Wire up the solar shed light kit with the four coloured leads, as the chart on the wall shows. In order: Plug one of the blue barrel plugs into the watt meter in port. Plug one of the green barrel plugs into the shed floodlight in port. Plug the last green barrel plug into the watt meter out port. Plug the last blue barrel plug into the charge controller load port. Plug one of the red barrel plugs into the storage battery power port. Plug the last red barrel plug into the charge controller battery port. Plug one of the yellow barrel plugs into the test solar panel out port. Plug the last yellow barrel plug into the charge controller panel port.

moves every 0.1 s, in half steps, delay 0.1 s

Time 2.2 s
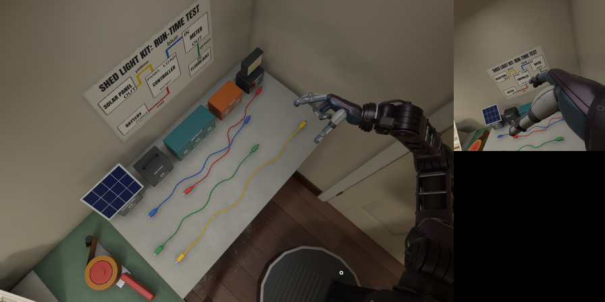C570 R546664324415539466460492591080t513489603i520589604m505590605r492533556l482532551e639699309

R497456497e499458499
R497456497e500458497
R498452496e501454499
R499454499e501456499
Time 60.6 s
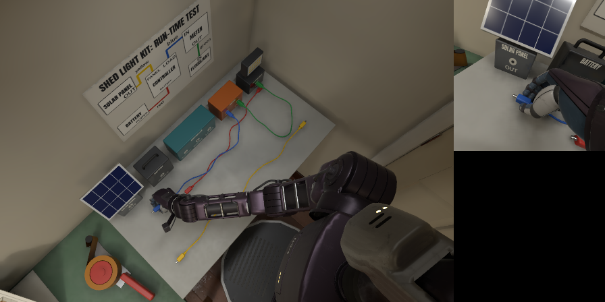C570 R440766290467592481435492575012t513527604i520552605m506551605r492534556l482533550e534707285

Rt500503499i500499500m499498499
Rt501512496i499497498m499494497r500500498l500500499
Rt502519493i499494497m499490496l500500498
R501504498t502520492i498492497m499489495r500500497l501500498
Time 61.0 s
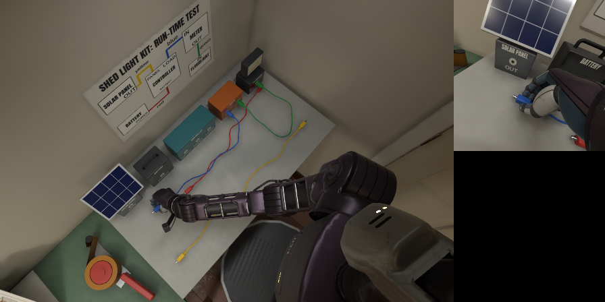C570 R440766290467592481435492575010t513527604i520551605m505551605r492534555l482533550e534707285

Rl501500498
Ri499491497r500500498l501500498
Rt501518493r500500498l500500498
Rr500500498l500500498
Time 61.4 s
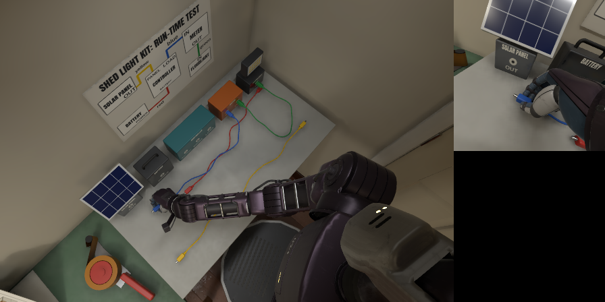C570 R440766290467592481435492575009t513529604i519551605m505550605r492534552l483533547e534707285

hold
R502500497498502499500r500500498l500501498
R505496496496504499500
R507486493492508497500
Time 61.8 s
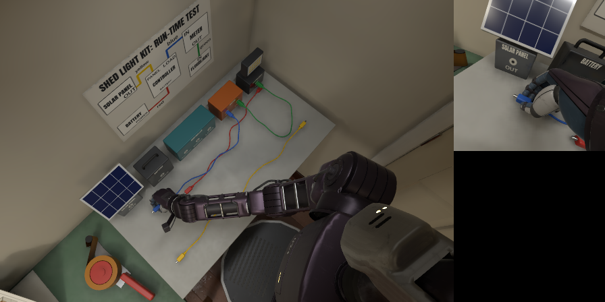C570 R440766290467592481435493576009t513529604i520551605m505550605r492533550l482533545e534707285

R510474492488512497500t501512496i499494498m500493497r500501498l500501499
R518464495483518496500e520504506
R529462503479522496500e528504516
R539464514478528497500t501514495m499492497r499501499l500501499e534504528
